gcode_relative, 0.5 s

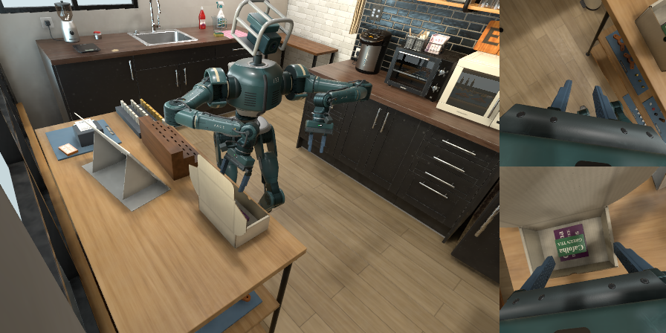R 505 -265 158, 13 -34 -93, -94 -35 0, 110. L 443 133 200, 37 -17 -91, -42 -91 0, 40. Base. Camera 1325 -542 875, -74 31 -60, 34 94 7

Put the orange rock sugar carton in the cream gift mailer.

T1 G91 G1 X-96.7 Y-49.5 Z33.5 A1.6 B0.6 C3.0 S110.0
